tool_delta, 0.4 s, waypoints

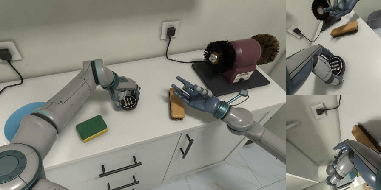R 171 443 454, -74 -66 8, -41 54 73, 61, tips 3 -6 121, 21 101 120, 5 39 110, -13 99 119, -28 102 98. L -28 580 473, 3 100 -3, -77 0 -63, 68, tips 15 -5 123, 21 -88 123, 4 -88 123, -12 -83 120, -28 -83 106. Camera 610, 3 75 66, 100 -5 0

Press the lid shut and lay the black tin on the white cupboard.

R500500500500500500501t500499500i500500500m500500500r500500500l500500500 L499500505500499500486t501465493i500522500m501514498r501505500l500500500
